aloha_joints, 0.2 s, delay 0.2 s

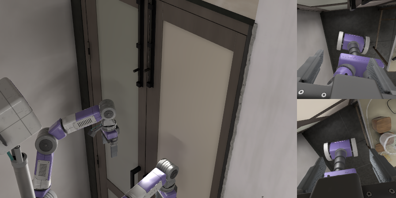R joints -3 27 19 62 -27 99 18, 484 -174 1294, 0 0 -100, 0 -100 0, 94. L joints -38 11 -19 67 -16 108 15, 377 174 1386, 0 0 -100, 0 -100 0, 94. Torso joints 297. Camera -83 -1085 2623, 38 72 -58, 89 -45 2
[-0.656, 0.193, -0.323, 1.171, -0.284, 1.893, 0.260, 1.00, -0.058, 0.467, 0.328, 1.079, -0.478, 1.732, 0.312, 1.00, 0.297]

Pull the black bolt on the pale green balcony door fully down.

[-0.649, 0.184, -0.314, 1.199, -0.286, 1.874, 0.266, 1.00, -0.053, 0.461, 0.324, 1.105, -0.474, 1.710, 0.315, 1.00, 0.339]
